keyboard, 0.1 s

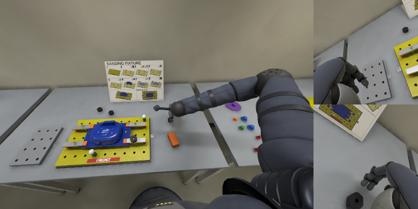R 93 552 423, 0 100 0, 9 0 100, 46, tips 15 16 124, 24 77 125, 7 77 125, -10 40 66, -21 39 60. L -529 299 110, 0 100 0, 32 0 -95, 20, tips 15 -23 124, 15 -71 125, 6 -43 74, -10 -40 66, -21 -39 60. Base. Head -14 46. Camera 601, 0 72 69, 100 0 0

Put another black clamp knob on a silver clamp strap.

R> f7 x7 thumb 0 2 0 middle 0 -1 0 L> x1
